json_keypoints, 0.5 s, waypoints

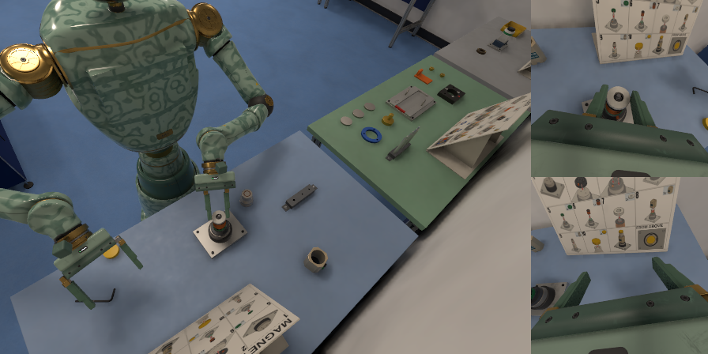R 551 -324 159, 81 13 -57, 15 -99 0, 110. L 533 -28 134, 72 -39 -57, -49 -87 -1, 40. Base. Camera 846 -204 855, -38 42 -82, 63 77 10
{"right": {"points": [452.9, -338.9, 227.2, 540.8, -259.7, 159.2, 560.4, -388.0, 158.9]}, "left": {"points": [446.4, 19.1, 202.8, 518.3, -54.1, 133.8, 547.4, -1.8, 134.7]}, "base": [0.0, 0.0, 0.000]}

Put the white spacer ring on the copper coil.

{"right": {"points": [452.8, -339.0, 226.8, 540.7, -259.8, 158.8, 560.2, -388.0, 158.5]}, "left": {"points": [446.6, 19.6, 196.9, 520.9, -49.3, 127.9, 545.2, -5.7, 128.6]}, "base": [0.0, -0.1, 0.000]}
